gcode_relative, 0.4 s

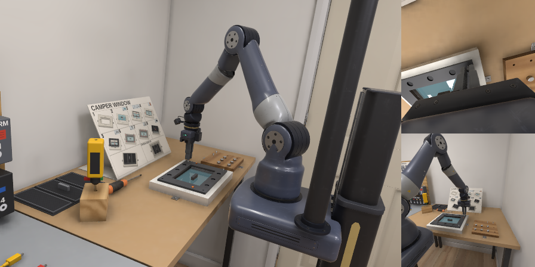R 464 -192 64, 0 0 -100, 2 -100 0, 8. Base. Camera -28 899 481, 37 -90 -25, -91 -40 11

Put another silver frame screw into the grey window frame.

G91 G1 X-0.5 Y-0.1 Z-9.7 A0.0 B0.0 C0.0 S0.0
